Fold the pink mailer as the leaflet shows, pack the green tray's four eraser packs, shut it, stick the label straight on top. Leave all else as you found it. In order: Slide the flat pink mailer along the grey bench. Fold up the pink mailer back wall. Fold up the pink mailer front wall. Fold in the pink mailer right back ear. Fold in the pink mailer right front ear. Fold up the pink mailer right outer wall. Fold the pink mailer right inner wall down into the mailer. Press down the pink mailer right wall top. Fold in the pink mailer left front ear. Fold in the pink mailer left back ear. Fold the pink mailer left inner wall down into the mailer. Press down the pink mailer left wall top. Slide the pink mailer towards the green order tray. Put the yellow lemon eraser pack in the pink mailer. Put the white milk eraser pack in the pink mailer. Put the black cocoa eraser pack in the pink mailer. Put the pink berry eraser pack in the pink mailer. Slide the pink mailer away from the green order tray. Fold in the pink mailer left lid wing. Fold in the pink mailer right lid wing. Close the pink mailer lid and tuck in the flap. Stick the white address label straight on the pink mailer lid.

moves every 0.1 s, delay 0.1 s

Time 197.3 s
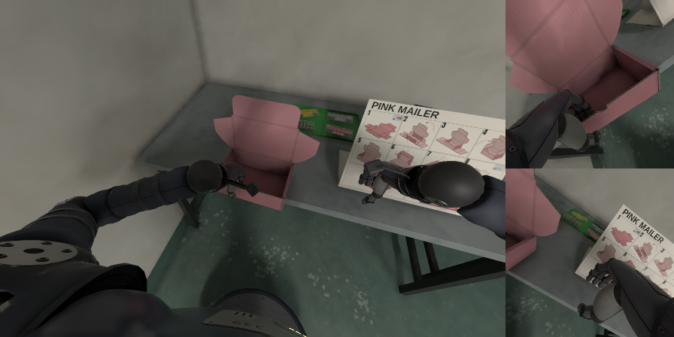C552 R576612321490599503528500596046t514516624i521577625m503578625r488578622l473580609e633566240 L486632335500600500467500406032t515477625i521430626m504430625r487430622l472427609e400604297 E516551

Lt500495500i500505500m500505500r500505500l500504500
Lt500494500i500506500r500506500l500505500
Li500506500m500505500r500506500l501505500
Lt500495500i500506500m500505500r500506500l501506500
Lt500495500i500506500m500505500r500506500l500506500
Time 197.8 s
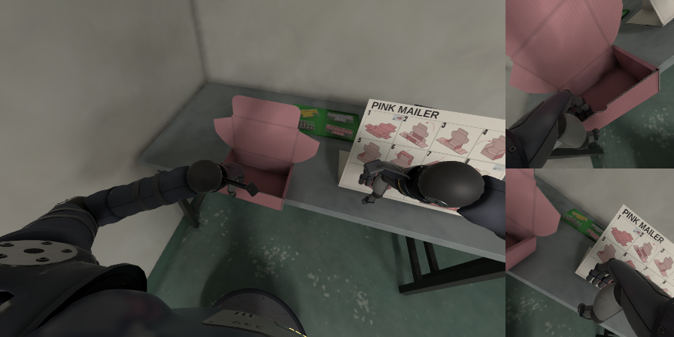C552 R576612321490599503528500596046t514516624i521577625m503578625r488578622l473580609e633566240 L486632335500600500467500406022t515472625i521435626m504435625r487435622l472432609e400604297 E516551

Li500506500m500506500r500506500l500506500
Lt500495500i500506500m500506500r500506499l500506500
Lt499495500i500506500m500506500r500506499l500506500
Lt499495500i500507500m500506500r500506500l500506500
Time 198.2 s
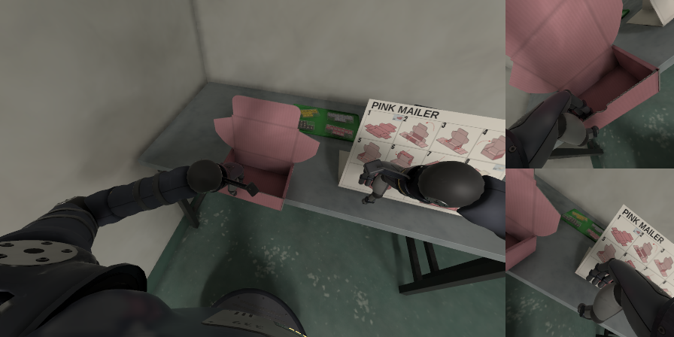C552 R576612321490599503528500596046t514516624i521577625m503578625r488578622l473580609e633566240 L486632335500600500467500406010t516467625i521442626m504442626r487442622l472439610e400604297 E516551

Lt500495500m500506500r500505500l500506500
L500500501t500494500i500503499
L499500506t501493498i500506498m500502499r500506500l500506500
L498500513500499500500t502479491i499512495m500504497r500505500
